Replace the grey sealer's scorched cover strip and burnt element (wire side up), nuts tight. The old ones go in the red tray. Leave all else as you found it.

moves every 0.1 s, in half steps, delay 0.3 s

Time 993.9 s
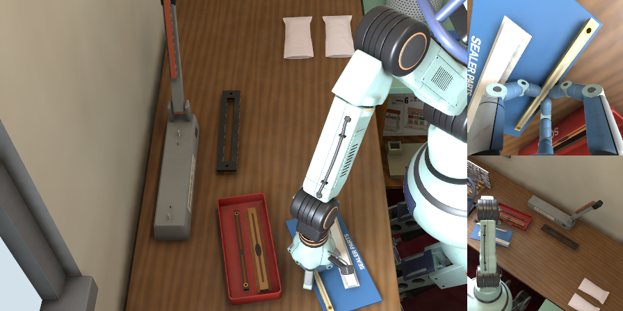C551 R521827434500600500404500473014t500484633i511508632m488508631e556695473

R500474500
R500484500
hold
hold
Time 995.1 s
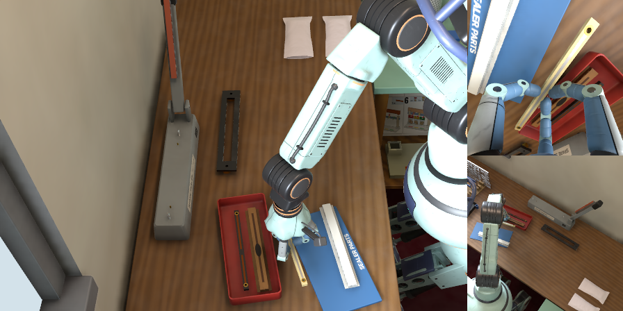C551 R507814446500600499402500478013t500484633i511508632m489508632e558691482

R416488565501508502500
R414492564501510502500
R414494564501510502500
R415494566500510500500
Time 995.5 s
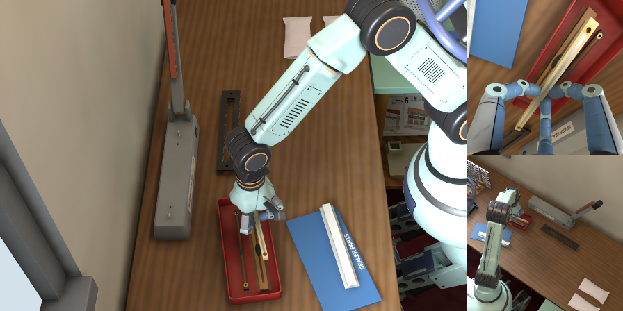C551 R488810460500600499401500485013t500484633i511508632m489508632e552694487

R415494566500510500500
R416496563501510502500
R414498564501510502500
R416498563501510502500
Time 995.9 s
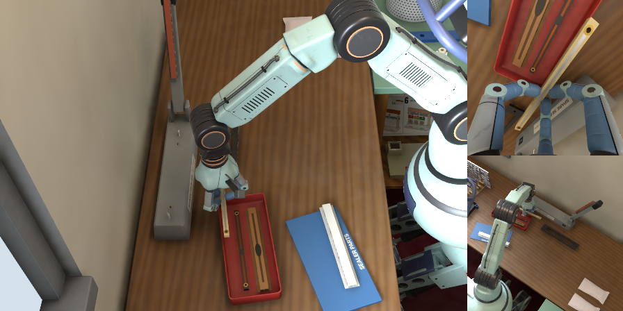C551 R469808475501600499400501493013t500484633i511508632m489508632e543700491

R423500560501508502500
R429502554501508502500i500496499m500497499
R452510538501506502500
R474518520
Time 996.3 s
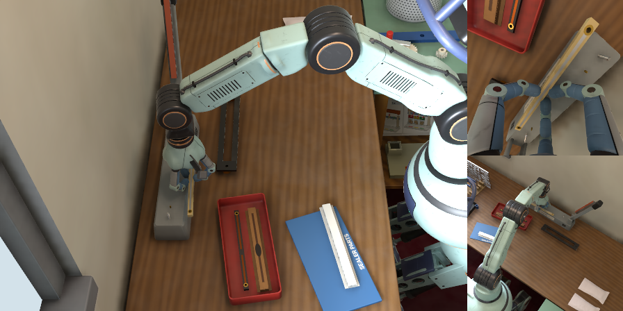C551 R450808489500600499400500500013t500484633i511508632m489508632e532712495

R489512505501502502500
R496504502
hold
hold
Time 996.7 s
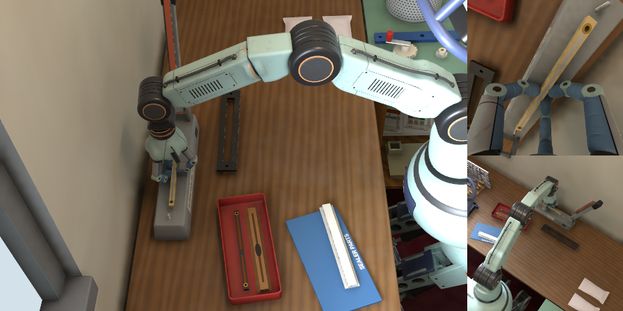C551 R441811496500600499400500504014t500484633i512507632m488508632e524722499

R500500500503502501500
R500502500503504501500
R499506498502504499500
R499510498
R500510500
